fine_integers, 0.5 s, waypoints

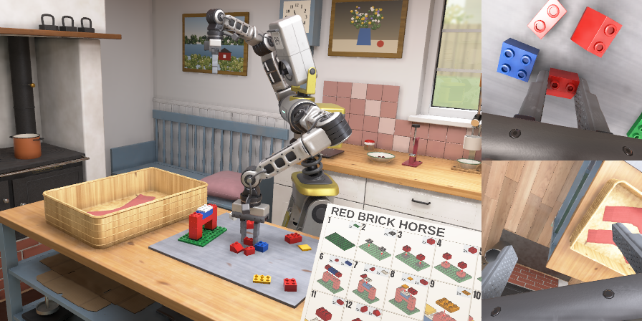R 399 -63 536, 0 0 -100, 0 100 0, 110. L 276 480 29, 0 0 -100, 88 -47 0, 30. Base. Camera 393 1793 618, -6 -97 -24, -100 5 3
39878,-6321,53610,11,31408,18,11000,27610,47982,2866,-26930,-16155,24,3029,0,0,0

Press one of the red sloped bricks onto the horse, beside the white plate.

39865,-6335,53616,12,31403,21,11000,36751,40017,13844,-27141,-15789,-51,60,-17,-5,2
